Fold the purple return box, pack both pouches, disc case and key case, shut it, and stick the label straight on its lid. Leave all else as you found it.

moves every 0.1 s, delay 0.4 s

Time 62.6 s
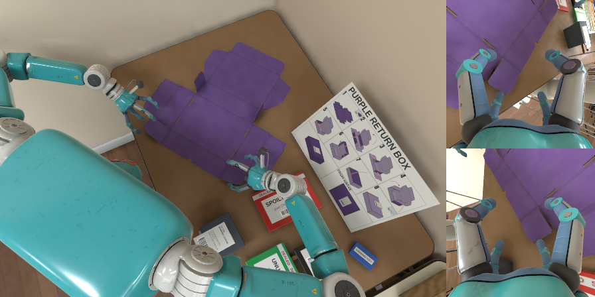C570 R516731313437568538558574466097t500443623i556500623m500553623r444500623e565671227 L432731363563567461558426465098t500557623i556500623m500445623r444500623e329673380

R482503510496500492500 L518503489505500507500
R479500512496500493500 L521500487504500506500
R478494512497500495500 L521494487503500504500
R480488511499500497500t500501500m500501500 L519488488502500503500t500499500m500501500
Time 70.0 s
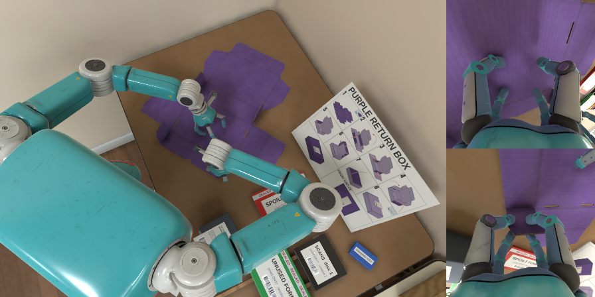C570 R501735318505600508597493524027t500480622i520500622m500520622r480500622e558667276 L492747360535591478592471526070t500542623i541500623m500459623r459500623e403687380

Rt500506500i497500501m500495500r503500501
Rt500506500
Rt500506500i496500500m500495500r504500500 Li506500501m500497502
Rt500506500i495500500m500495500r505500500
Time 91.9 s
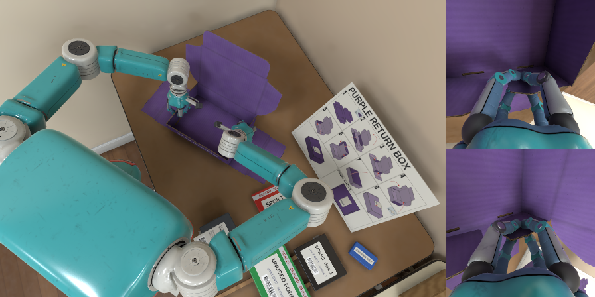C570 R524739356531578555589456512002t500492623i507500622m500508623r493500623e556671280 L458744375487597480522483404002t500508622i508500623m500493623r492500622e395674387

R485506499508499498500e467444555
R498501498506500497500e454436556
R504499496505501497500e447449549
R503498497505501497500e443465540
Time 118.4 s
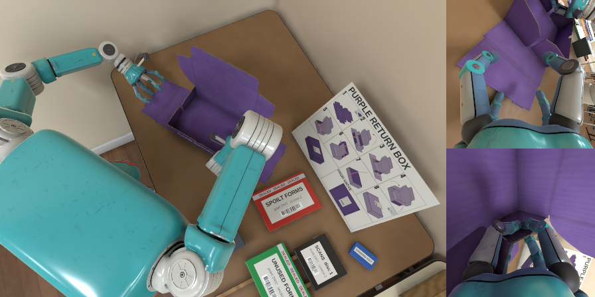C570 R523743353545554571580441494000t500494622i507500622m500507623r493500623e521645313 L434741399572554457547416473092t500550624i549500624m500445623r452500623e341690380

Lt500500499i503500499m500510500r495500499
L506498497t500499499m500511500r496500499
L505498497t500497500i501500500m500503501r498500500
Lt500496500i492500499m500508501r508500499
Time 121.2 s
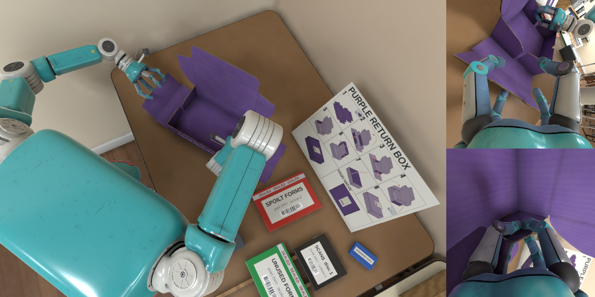C570 R523743353545554571580441494000t500494622i507500622m500507623r493500623e521645313 L438731396575547454540412475068t500542623i541500624m500461624r459500623e341689380

L498501502500500501500i495500499m500506499r505500499
L494502505501500502500t500493499i489500498m500513498r511500498
L487505509502500504500t500490497i484500496m500519496r515500496
L482507512504500505500t500494499i491500498m500512498r509500498
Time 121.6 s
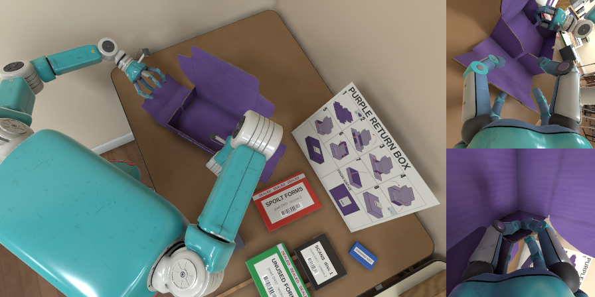C570 R523743353545554571580441494000t500494622i507500622m500507623r493500623e521644313 L438731396575547454540412475071t500542623i541500624m500457624r459500623e341689380

L483508512507503503500t500503501i506500502m500497501r494500502
L485509510509506501500t500504502i508500503r492500503
L490507508511508498500m500494502
L494506505512509496500i499500500m500500501r501500500
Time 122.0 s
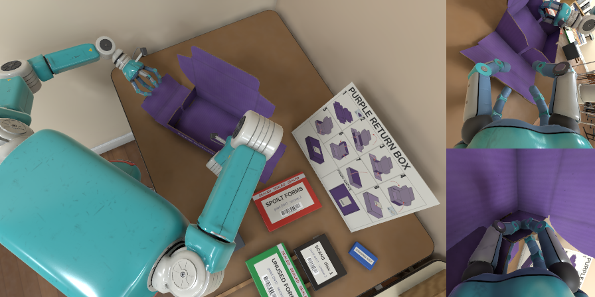C570 R523743353545554571580441494000t500494622i507500622m500507623r493500623e521644313 L434733398573552455544414473049t500532621i528500621m500469621r471500621e340688380

L496505503513510495500t500496499i493500498m500507499r507500499
L496505503513510495500t500497500i498500500m500503500r502500500
L496505504513510495500t500496499i495500499m500505499r504500499
L496505504513511495500t500498500i500500501m500501500r500500501
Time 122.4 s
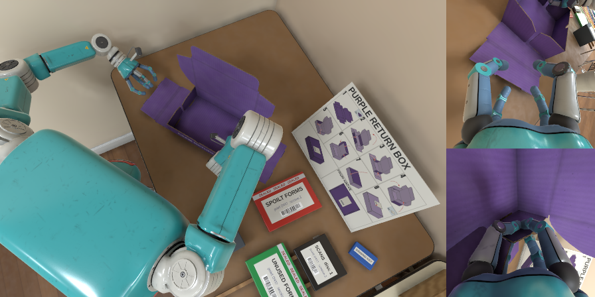C570 R523743353545554571580440494000t500494622i507500622m500507623r493500623e521644313 L428736402570558457540419457057t500535623i534500623m500465623r465500623e338687380

L496505503512511495500t500497499i496500499m500505499r505500499
L497505503512510495500t500498501i500500501m500501501r501500501
L497505503512510495500t500498500i496500499m500504499r504500499
L497505503512509496500t500499501i500500501m500499501r499500501
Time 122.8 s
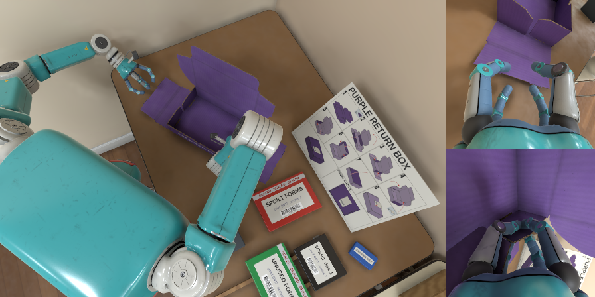C570 R523743353545554571580440494000t500494622i507500622m500507623r493500623e521645313 L426739403568561458525427436048t500531623i530500623m500470623r470500623e338688379

L498503502509507497500r499500500
L498502502506505498500
hold
hold
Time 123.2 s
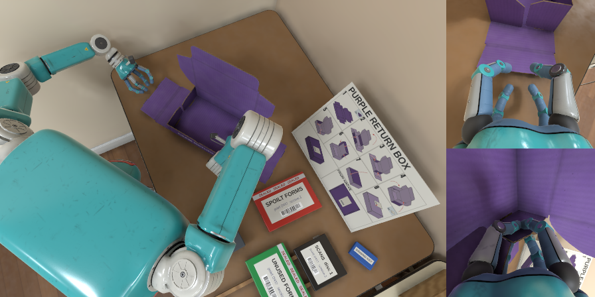C570 R523743353545554571580440494000t500494622i507500622m500507623r493500623e521644313 L424741404566563459509440421043t500529623i527500623m500473623r473500623e338689378

L501499501500500500500
hold
L502500500
L503502499500500501500
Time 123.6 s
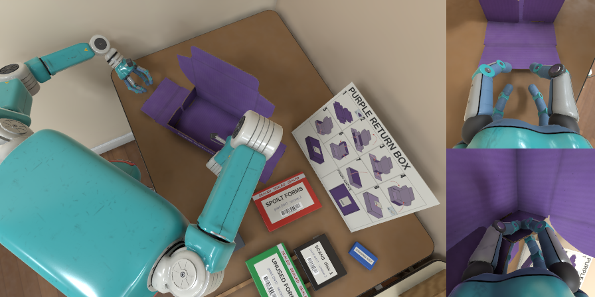C570 R523743353545554571580440494000t500494622i507500622m500507623r493500623e521645313 L423742405565565460502446416044t500529623i528500623m500471623r471500623e338690378

L505506497501500502500
L509510495502500503500
L512513493502500504500
L514510492502499503500
L515506492501500502500
L515503492
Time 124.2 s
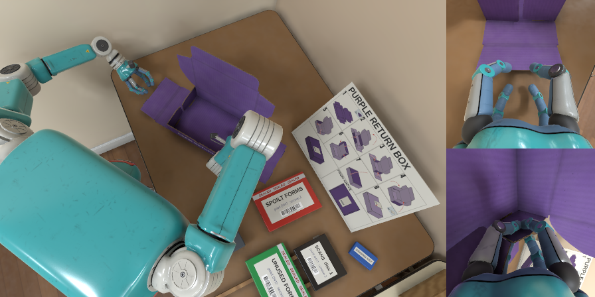C570 R523743353545554571580440494000t500494622i507500622m500507623r493500623e521644313 L424744404564566461503447415044t500529623i528500624m500471624r471500623e338690378

L514500493
L510500494
L507500496
hold
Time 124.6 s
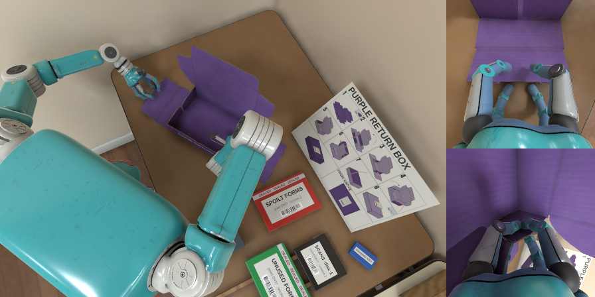C570 R523743353545554571580440494000t500494622i507500622m500507623r493500623e521645313 L430748400561569462505449414044t500529623i528500624m500471623r471500623e341692379

L502500500
L501500501t500495500i495500500m500505500r504500500
Lt500494500i494500500
Lt500494500i494500500m500506500r505500501
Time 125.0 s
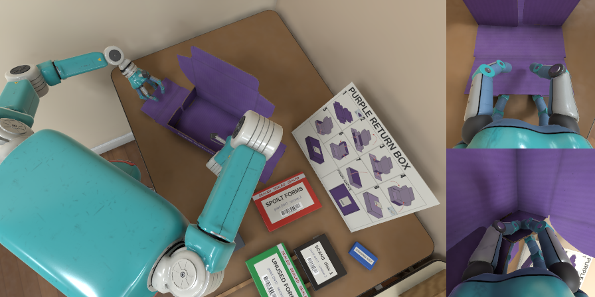C570 R523743353545554571580440494000t500494622i507500622m500507623r493500623e521644313 L434748398561570463505449414044t500529623i528500624m500472623r471500623e343693379

Lt500494500i494500500m500506500r505500501
Lt500494500i494500500m500506500r505500500
Lt500494500i494500500m500506500r507500500
Lt500494499i494500499m500506499r507500499
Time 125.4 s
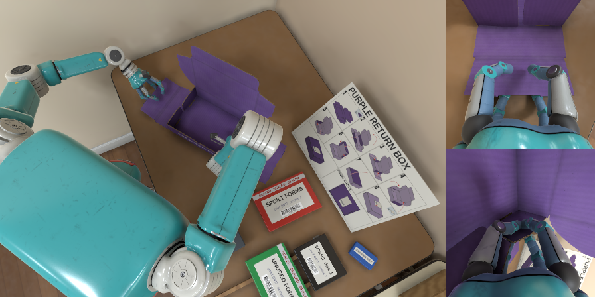C570 R523743353545554571580440494000t500494622i507500622m500507623r493500623e521644313 L434748398561570463505449414037t500525623i525500624m500474623r473500623e343693379

Lt500494499i494500499m500507499r506500499
Lt500495500i494500500m500506500r506500500
Lt500496500i495500500m500506500r505500500
Lt500496501i495500500m500506500r505500500
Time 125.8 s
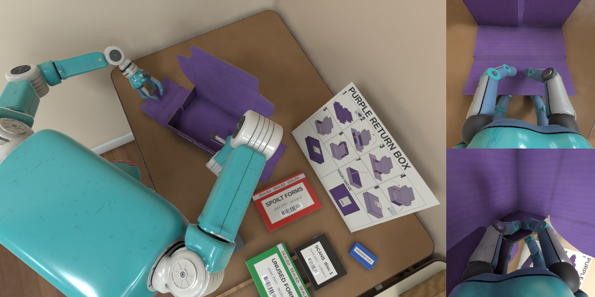C570 R523743353545554571580440494000t500494622i507500622m500507623r493500623e521644313 L434748398561569463505449414022t500516623i518500624m500481624r480500624e343693379

Lt500495500i494500499m500507499r506500499
Lt500500499i494500500m500501499r502500500
Lt500488492i481500488m500520487r519500488
Lt500476481i467500470m500536469r535500471
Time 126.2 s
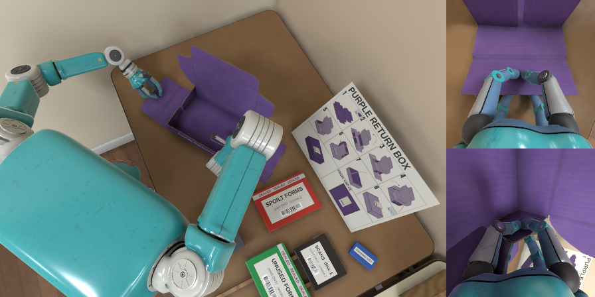C570 R523743353545554571580440494000t500494622i507500622m500507623r493500623e521644313 L434748398561569463505449414010t500510623i511500623m500487624r486500624e343693379

Lt500471474i459500451m500543453r542500454
Lt500472475m500541455r539500457
Li460500453m500539457r538500459
hold
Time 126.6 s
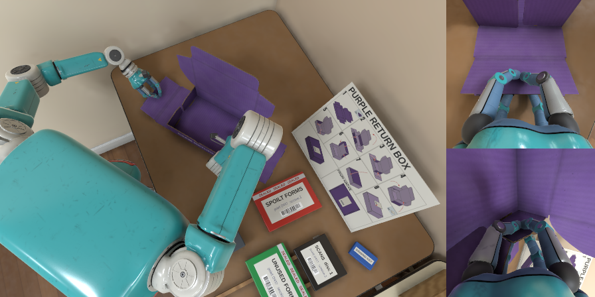C570 R523743353545554571580440494000t500494622i507500622m500507623r493500623e521644313 L435748398562569462505449414003t500507621i509500624m500490623r489500623e343693379

L498503502501499502500
hold
hold
L500500501500500501500
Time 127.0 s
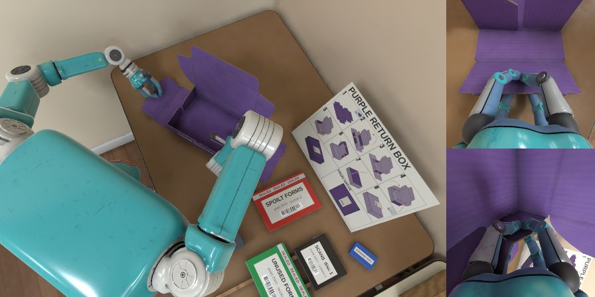C570 R523743353545554571580440494000t500494622i507500622m500507623r493500623e521645313 L435747397562568462504448414001t500506621i508500623m500492622r492500622e344693379

L502497500
L506493497502500504500
L509490496505500509500t500473477m501538459r537500461
L510489495507500513500
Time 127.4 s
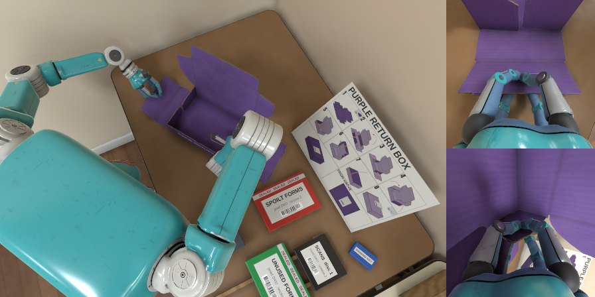C570 R523743353545554571580440494000t500494622i507500622m500507623r493500623e521645313 L435747397563568462505449414001t500506621i508500623m500492622r492500622e343693379

L511491494509500515500
L512493493509500515500
L513494493509500516500
L514495493509500516500
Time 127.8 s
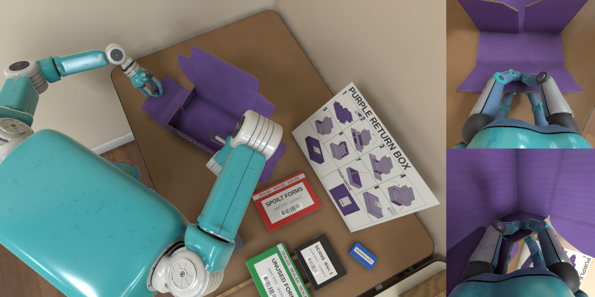C570 R523743353545554571580440494000t500494622i507500622m500507623r493500623e521645313 L437744396557575466509453412000t500506621i507500623m500492622r492500621e344690381

L514497493509500516500
L514497492509500515500
L514496492509500515500
L514494492509500515500i461500452m501538459
